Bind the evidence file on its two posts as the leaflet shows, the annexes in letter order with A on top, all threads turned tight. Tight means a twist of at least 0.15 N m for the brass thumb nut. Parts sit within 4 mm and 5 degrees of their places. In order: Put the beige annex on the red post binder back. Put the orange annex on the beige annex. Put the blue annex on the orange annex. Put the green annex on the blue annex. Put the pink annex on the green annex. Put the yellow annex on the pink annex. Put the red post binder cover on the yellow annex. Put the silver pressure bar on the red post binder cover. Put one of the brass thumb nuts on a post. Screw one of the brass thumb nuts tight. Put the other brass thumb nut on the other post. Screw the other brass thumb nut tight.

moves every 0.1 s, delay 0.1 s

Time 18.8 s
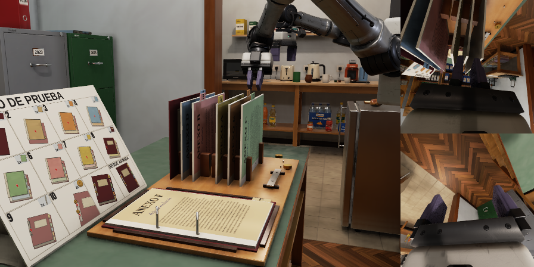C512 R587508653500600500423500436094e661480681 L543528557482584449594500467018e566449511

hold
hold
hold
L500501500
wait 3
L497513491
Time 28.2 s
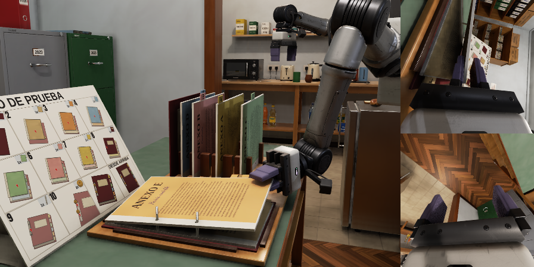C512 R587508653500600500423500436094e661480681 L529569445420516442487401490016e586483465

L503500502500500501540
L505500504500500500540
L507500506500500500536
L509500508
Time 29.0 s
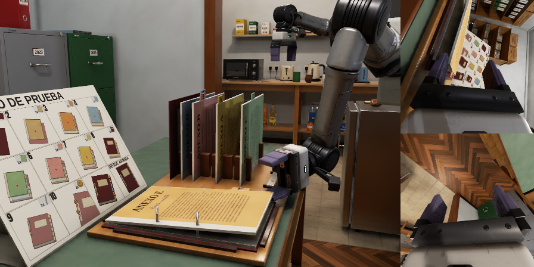C512 R586508653500600500423500436094e661480681 L537569451421515441488401490070e586483465

L526465518508492504500
L518448511513488507500
L511442506515486508500
L505442508515485508460
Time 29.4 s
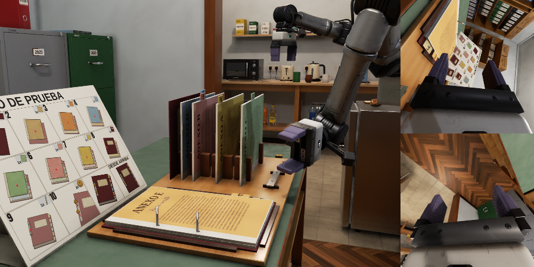C512 R587508653500600500423500436094e661480681 L547554458428519434497403476070e597472462

L501447513515485509460
L498454520515486509460
L495460525515486509500
L492464530515486508460
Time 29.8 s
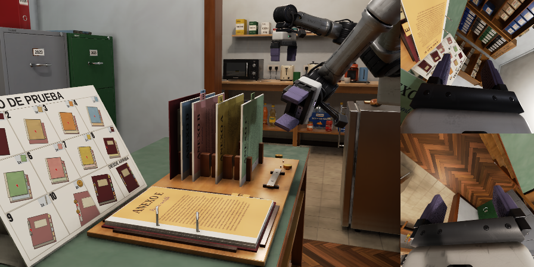C512 R587508653500600500423500436094e661480681 L548532465440527424515411456058e615461461

L489468533515486508465
L488471535515485509500
L487473537515485509500
L486475539515485508500e465509507
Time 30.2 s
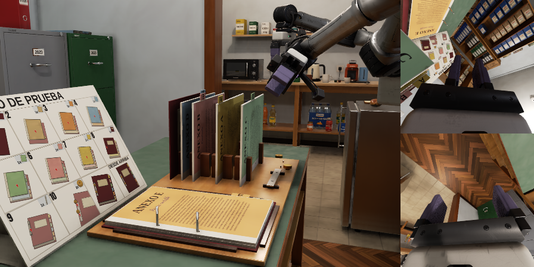C512 R587508653500600500423500436094e661480681 L544519479453538420536426443022e614465459

L485478541515485508500e460495517
L483482544515485508500e456489524
L481486548515486509500e455490527
L480490551515486509500e455491532
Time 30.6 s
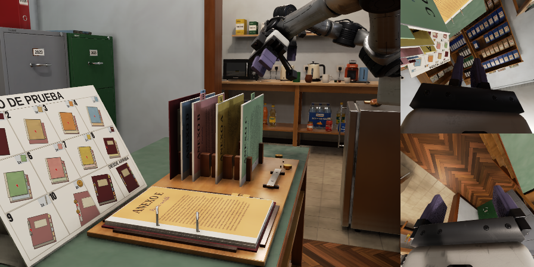C512 R586508653500600500423500436094e661480681 L537510497465552422557445439018e598465465

L479494553515485508500e456490537
L477498555515486508500e456497537
L476500555514487508500e457506535
L477502553513488507500e462508535
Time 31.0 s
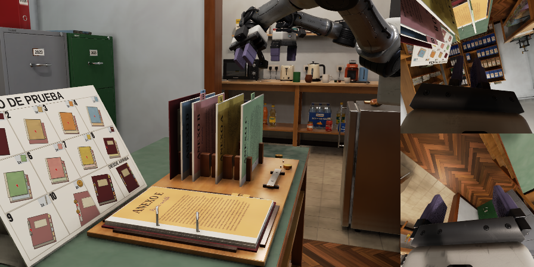C512 R586508653500600500423500436094e661480681 L528508520474565428575466443018e579462480

L478503549513488507500e472493539
L479504547512489507500e483474545
L479508550512489507500e490461555
L479516555513489507500e489470560
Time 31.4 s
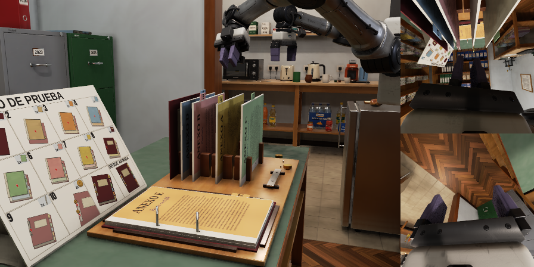C512 R586508653500600500423500436094e661480681 L520509541480575436587483453018e566459497

L482526554512490507500e484489553
L486536548510492506500
L491536536507494505500
L496530525505496503500e487512520
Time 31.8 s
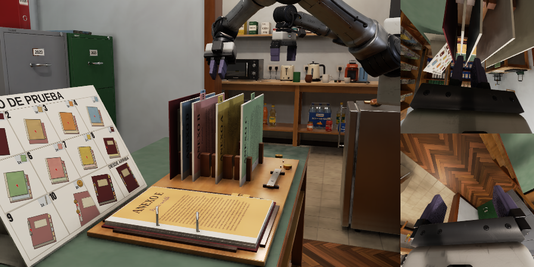C512 R586508653500600500423500436094e661480681 L513521562483582446594497465018e560453519

L498519514503499502500e491511508
hold
hold
hold
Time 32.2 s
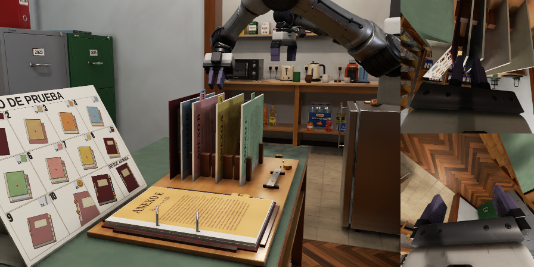C512 R587508653500600500423500436094e661480681 L513528567482584448594500467018e556457525

L497514492
L494527484
L494531481
L495525484501500500482
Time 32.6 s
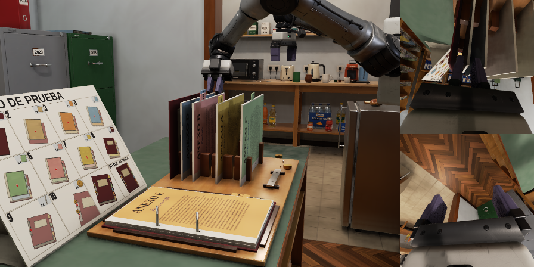C512 R587508653500600500423500436094e661480681 L511535563482584448594500467018e555460523

L496516490
L498507496
L499502499
hold
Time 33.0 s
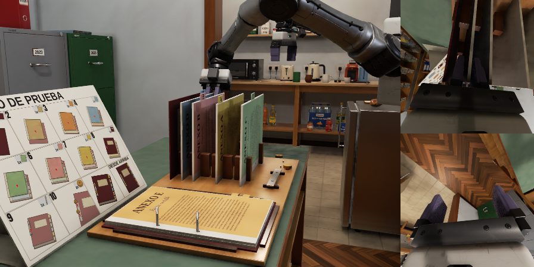C512 R587508653500600500423500436094e661480681 L510541560482584449594500467011e554464520

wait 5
L500500500
L500500501
hold
hold
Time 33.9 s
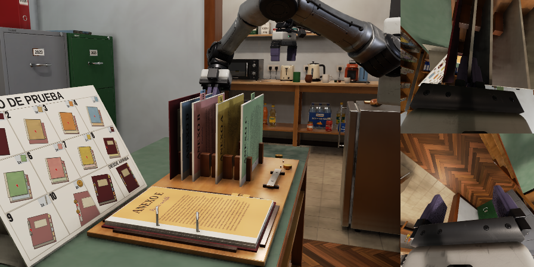C512 R587508653500600500423500436094e661480681 L510541560482584449594500467005e554464520

hold
L500483499
L499465496
L495450485
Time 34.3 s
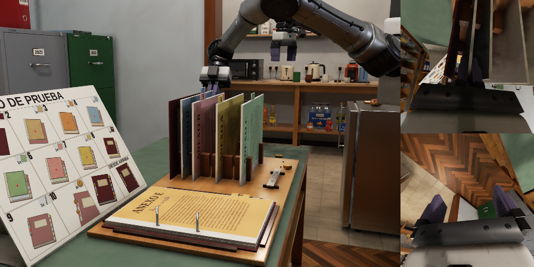C512 R587508653500600500423500436094e661480681 L510536559482585450594500467005e554463519

L490446472498500501500
L485454457
L481466445
L479474439
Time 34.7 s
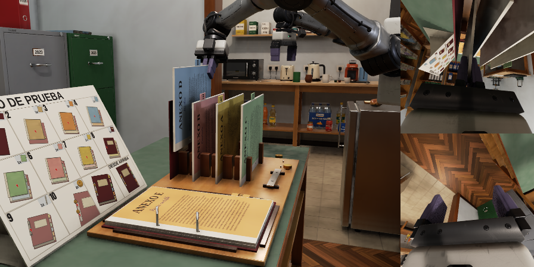C512 R587508653500600500423500436094e661480681 L505517546482584449594501467005e561458508

L478476437
L478477437
L478477437e514502479
L478477437e512499485
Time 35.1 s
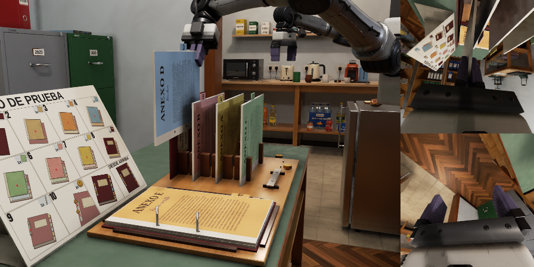C512 R587508653500600500423500436094e661480681 L496507520482585450594500467005e567463493

L478477436e510499489
L480477435497501500500e508499492
L485478435495502499500e508498493
L500482437491507497500e515494487
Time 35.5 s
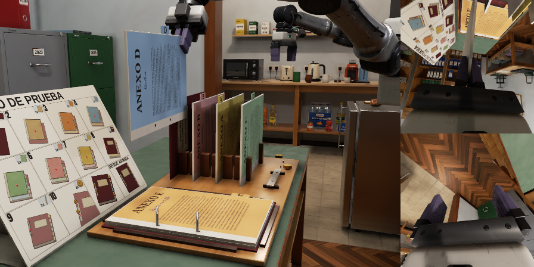C512 R587508653500600500423500436094e661480681 L487498493482584449594499465005e571463487

L514487440486511495500e526489481
L527494451483514493500e534485478
L535499460481515491500e539481480
L537502466481516491500e542479482
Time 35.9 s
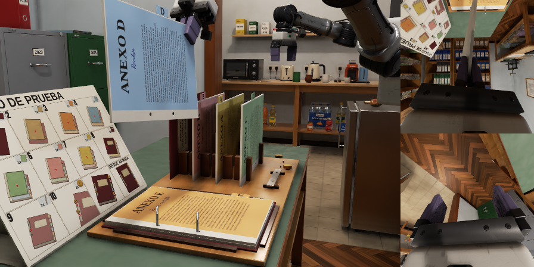C512 R587508653500600500423500436094e661480681 L494494470478575437586484451005e581460480

L537503467482516491500e542480486
L536504469483516491500
L534506471483515491500
L530509475482515491500
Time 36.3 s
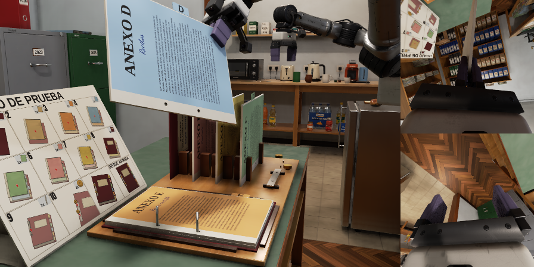C512 R587508653500600500423500436094e661480681 L509496456470560426568459439005e599452473

L526514479482515491500
L522520483482515491500
L518525486482515491500
L514530491483515491500
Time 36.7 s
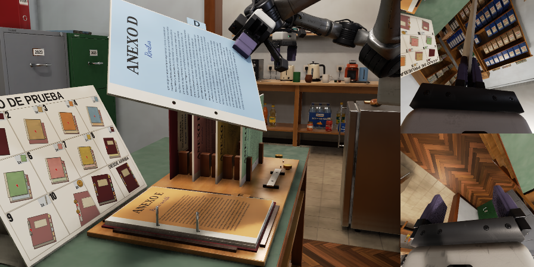C512 R587508653500600500423500436094e661480681 L520504448459545421546435440005e611448471

L511534495483515491500
L508537497483516492500
L506539498483516492500
L506540500482515491500
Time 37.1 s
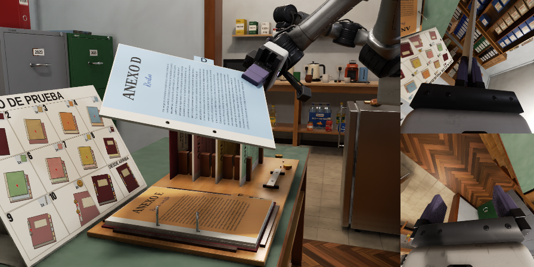C512 R587508653500600500423500436094e661480681 L524519446444531423523417450005e611449469

L507540500482515491500
L507540500483516492500
L506541500483516492500
L506545500483514492500
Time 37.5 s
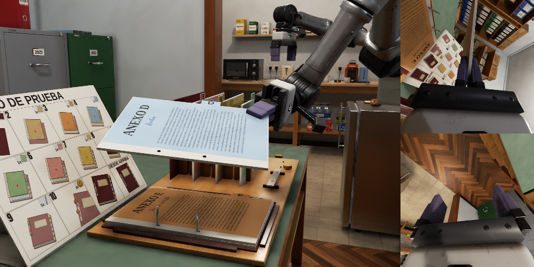C512 R587508653500600500423500436094e661480681 L527536446430520432502405470005e603456468

L505548500485512493500
L503544500490508495500
L502535500495504498500
L500522500
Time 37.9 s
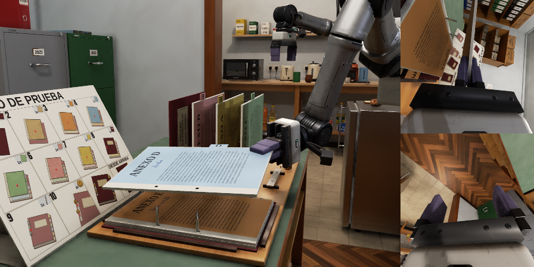C512 R587508653500600500423500436094e661480681 L529555446421516441489401488005e591469467

L500512500
L500504499499500501500
hold
hold
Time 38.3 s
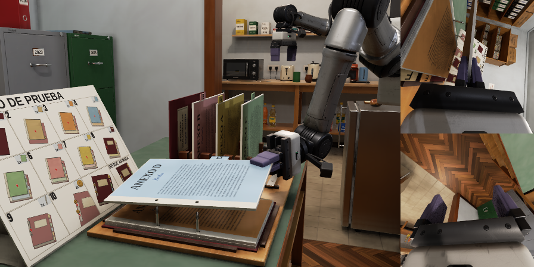C512 R587508653500600500423500436094e661480681 L529560446421516441488401490005e587474468

L499499500500500502500
hold
hold
L500501500
L501503500
